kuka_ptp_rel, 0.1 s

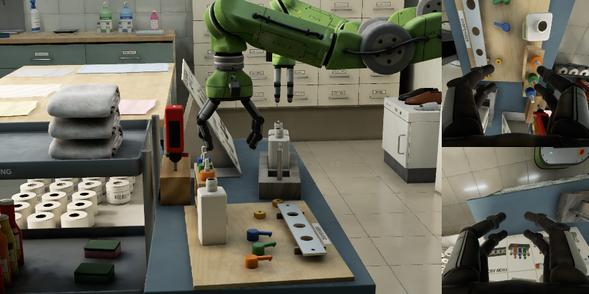R joints 34 -13 69 52 128 138 4, 432 -435 171, 0 0 -100, 0 100 0, 30, tips 18 -23 147, 18 23 147, -18 23 147, -18 -23 147. L joints -1 -3 67 44 128 138 -39, 540 184 189, 0 -1 -100, 98 20 0, 71, tips 18 44 146, 18 -44 146, -18 -44 146, -18 44 146. Torso joints 786. Base. Camera 433 1471 519, 9 -96 -26, -100 -9 -1

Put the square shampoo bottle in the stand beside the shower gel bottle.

R: GRIP(30.2)
L: PTP_REL {A1 2.83, A2 2.48, A3 -2.62, A4 -0.98, A5 1.30, A6 -1.99, A7 -0.43}
L: GRIP(71.8)
